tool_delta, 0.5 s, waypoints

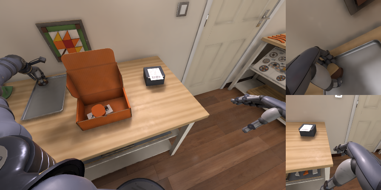R 354 355 237, -54 82 18, 14 -12 98, 96, tips 15 -12 123, 21 106 124, 4 106 125, -13 106 121, -28 104 102. L -652 492 586, 0 100 0, 53 0 -85, 46, tips 16 -17 124, 21 -74 125, 4 -81 126, -13 -74 122, -27 -75 109. Base. Camera 514, 0 73 68, 100 0 0

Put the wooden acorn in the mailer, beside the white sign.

R500500500500500500499t500500500i500500500m500500500r500500500l500499501 L500500476500500500485t498486498i500503500m501510498r500505499l500502500 B500500500
